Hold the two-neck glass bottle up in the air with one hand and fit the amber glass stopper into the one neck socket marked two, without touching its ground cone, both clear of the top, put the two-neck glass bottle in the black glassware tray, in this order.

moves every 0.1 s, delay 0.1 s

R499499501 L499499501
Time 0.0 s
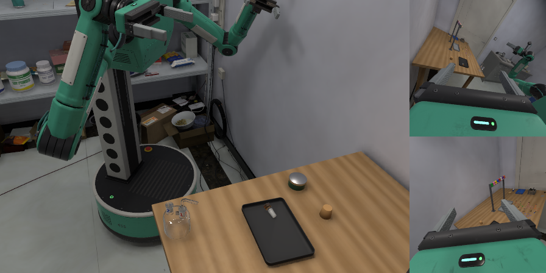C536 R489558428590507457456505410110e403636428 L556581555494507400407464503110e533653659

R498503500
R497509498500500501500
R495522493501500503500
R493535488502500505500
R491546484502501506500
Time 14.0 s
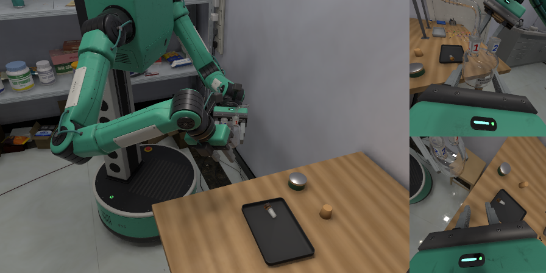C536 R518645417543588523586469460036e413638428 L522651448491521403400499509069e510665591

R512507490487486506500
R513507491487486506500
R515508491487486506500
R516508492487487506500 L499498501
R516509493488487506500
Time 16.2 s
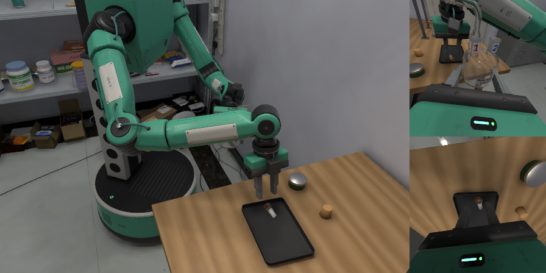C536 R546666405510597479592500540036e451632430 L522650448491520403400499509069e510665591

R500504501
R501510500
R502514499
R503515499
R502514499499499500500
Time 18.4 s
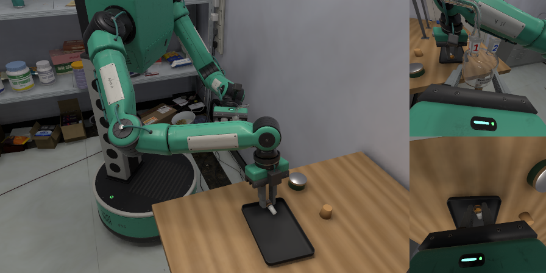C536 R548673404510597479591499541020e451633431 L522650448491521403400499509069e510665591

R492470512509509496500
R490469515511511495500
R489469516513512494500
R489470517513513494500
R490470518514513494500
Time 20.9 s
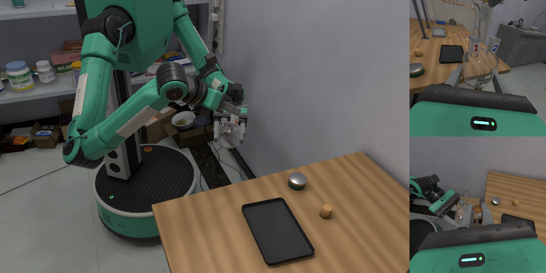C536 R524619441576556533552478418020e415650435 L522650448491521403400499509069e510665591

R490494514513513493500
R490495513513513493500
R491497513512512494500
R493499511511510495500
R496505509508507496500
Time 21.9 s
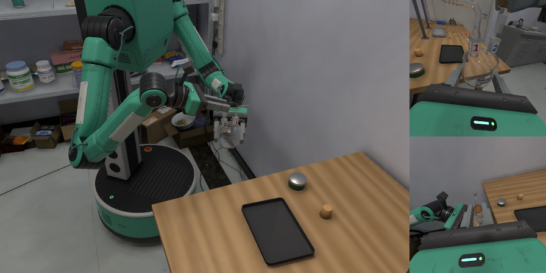C536 R519622449591536523525498403020e408669454 L522650448491521403400499509069e510665591

hold
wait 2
R499501502
R498503503499500499500
R498503503
R499502502
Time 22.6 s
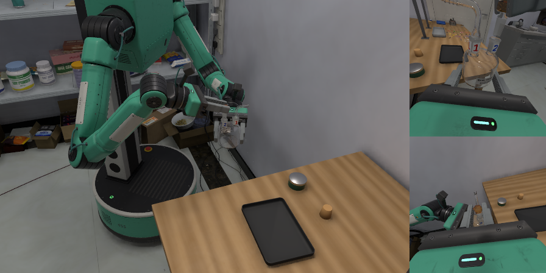C536 R519623450591536523525498403020e407670455 L522650448491521403400499509069e510665591

R500503501
R500503501
R499501501
R499500501
hold
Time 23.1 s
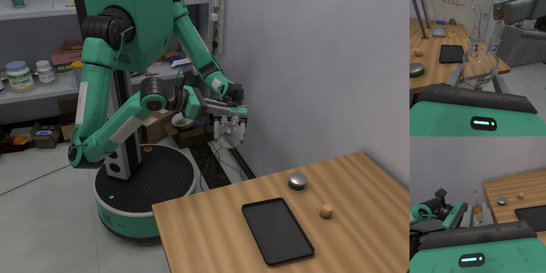C536 R519624450591535523525498403020e406671456 L522650448491521403400499509069e510665591

hold
R499503501
R499507501
R499509501
R499508502
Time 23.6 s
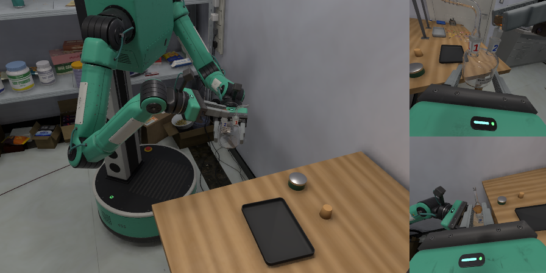C536 R519627449591535523525498403020e405671457 L522650448491521403400499509069e510665591

R499507501
R499506501
R500506501
R500506501
R499506501
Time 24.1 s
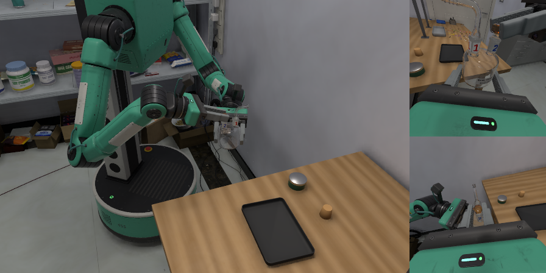C536 R519630449591534523525497403020e404673460 L522651448491521403400500509069e510665591

hold
R500505502
R500504502
R500502502
R500500502
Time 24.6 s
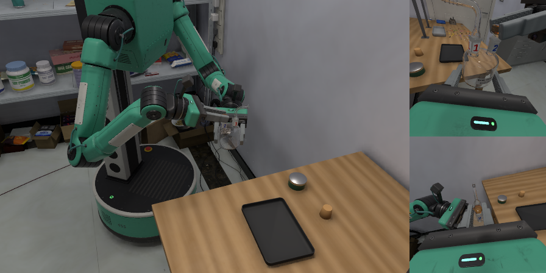C536 R519630449591534523525498403020e403673461 L522651448491522403400500509069e510665591

R500499502
R500499502
hold
hold
hold
R499501502500500501540
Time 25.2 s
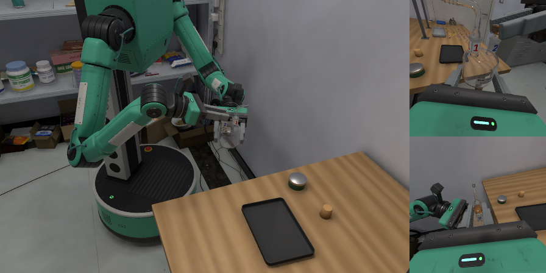C536 R519629449591535523525497403020e404673459 L522650448491521403400500509069e510665591

R499501502500500501540
R500499501500500500540
R500498501500500500537
hold
hold
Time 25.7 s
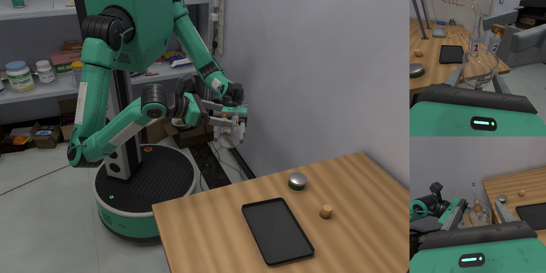C536 R519630449591535523525498403089e404673459 L522650448491520403400499509069e510665591

R500501502
R501505502499499502500
R504513503499499505500
R508521503498499508500
R509525504498499508500
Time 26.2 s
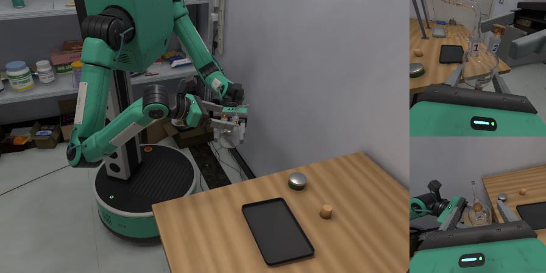C536 R520633450589538523526498403090e404672459 L522650448491521403400499509069e510665591

R508524503498499506500e504501500
R505520503499499504496
R502512503
R500506502500500501500
hold
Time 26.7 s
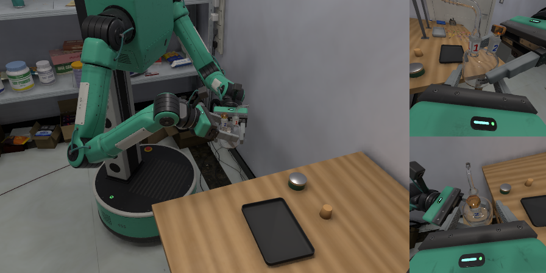C536 R524644451585547524528498404086e405672458 L522650448491521403400499509069e510665591

R500499501
R500498501500500500460
R500498501500500500460
R499499501500500500460
R499499501500500500490
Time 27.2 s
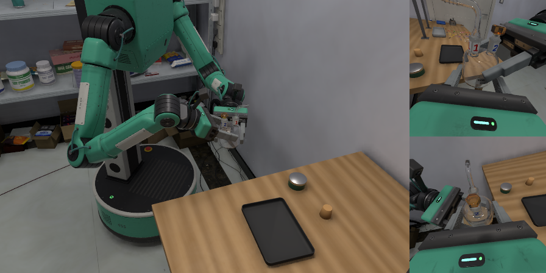C536 R524645451585548524528499404069e405672459 L522650448491521403400499509069e510665591

R499499501500500500490
R499498501500500500490
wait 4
L500499502500500500525
hold
hold
hold
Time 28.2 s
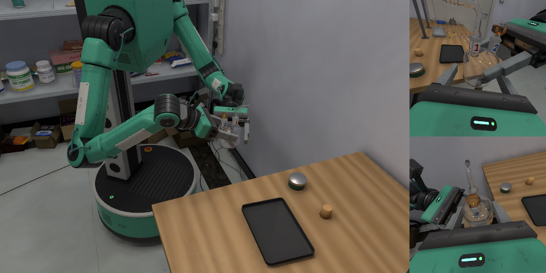C536 R524645451585548524528499404069e405672458 L522650448491521403400499509094e510665591

L499498503
L499497506
L500495513
L501492520
R501499498 L501489527
R504501492500501499500 L500485532499501500500
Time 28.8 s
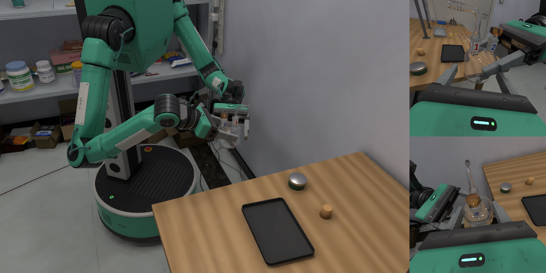C536 R524645451585548524528499404069e405672458 L523649453491521403400499509094e511666594

R508503481 L500483535
R514505469500502500500 L500479536
R518506459500503500500 L499479531
R520508454e521493488 L499484522e501503512
R520509452499503500500e523492488 L499491513
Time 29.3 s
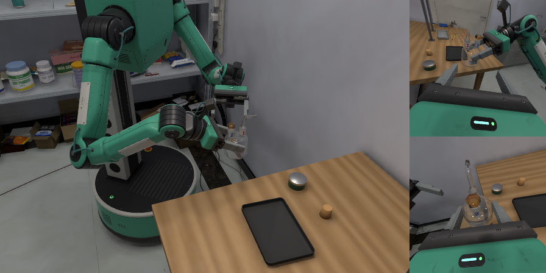C536 R530647438585547522525499403069e409670455 L523640470491520402400500510094e514670607

R521509451499503500500e525491487 L499496506
R521508452500503500500e526489487
R521508452500503499500
R521508452500503499500
R521508452499503500500
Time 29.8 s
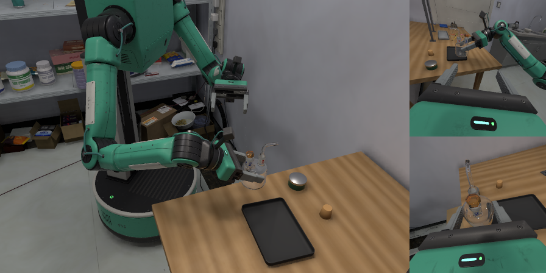C536 R541652413586547519522500402069e422665448 L523638473490520403400499510094e514670608

R520508454499503500500
R518510457500503500500
R514514466500503500500e528489496
R510518478
R505521490
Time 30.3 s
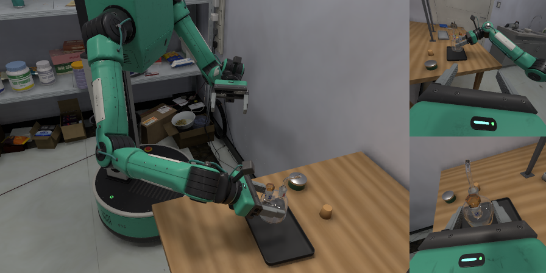C536 R550659389587547516518500402069e436657442 L523638473490520403400499510094e513670608

R501518497
R499513501
R499506502
hold
R500499501
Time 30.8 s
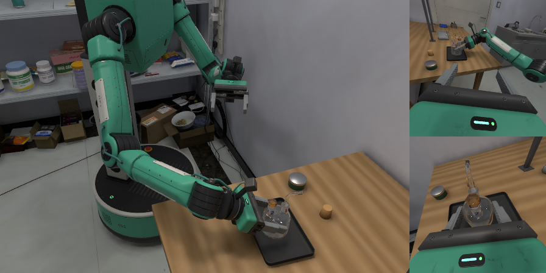C536 R552667387587547515517500401069e439658444 L523638473490520403400499510094e513670609

hold
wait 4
R499497502
hold
hold
hold
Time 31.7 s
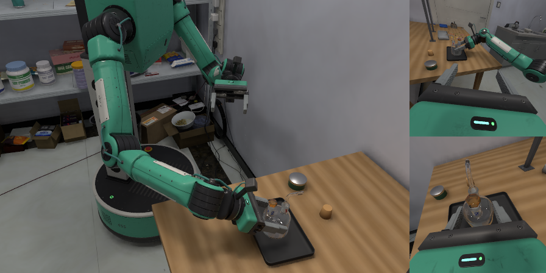C536 R552668387587547515517500401069e439658444 L523638473490520403400499510094e514670608

R499498501500500499523
hold
hold
hold
R497497501
R494495501
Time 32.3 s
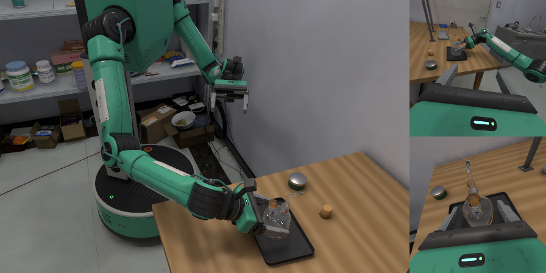C536 R552667387588546515517500401092e439658444 L523638473490520403400499510094e513670608

R489490500
R483484498
R476479497
R473475497e483497494
R472472497e483496494
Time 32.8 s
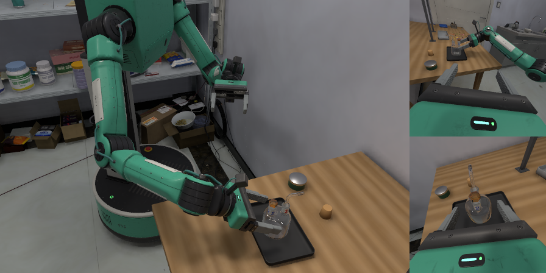C536 R545662386588546514516499401092e432657442 L523638473490520403400499510094e514670608

R472469496e483494492
R476472497e485493492
R483479498e491494494
R490487500
R496494501
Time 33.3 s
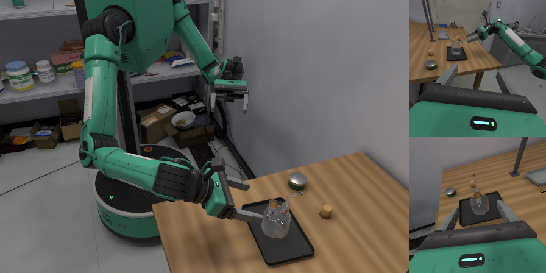C536 R533649384588546514516499401092e424655439 L523638473490520403400499510094e514670609

hold
hold
hold
hold
hold
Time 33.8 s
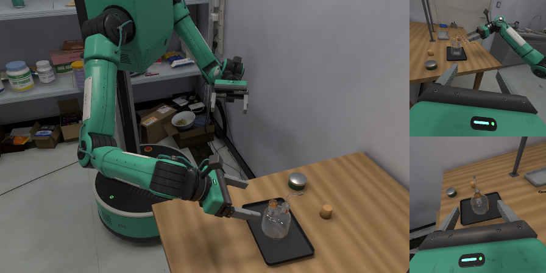C536 R532648383588546515517500401092e423655439 L523638473490520403400499510094e514670608

hold
hold
hold
hold
hold
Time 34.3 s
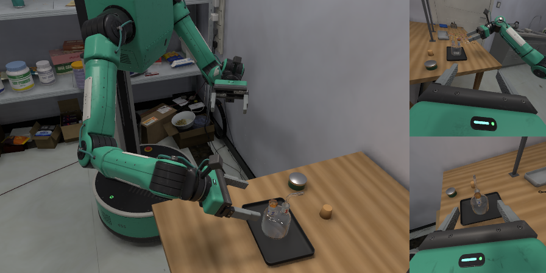C536 R532648383588546515517500401092e423655439 L523638473490520403400499510094e514670608

done
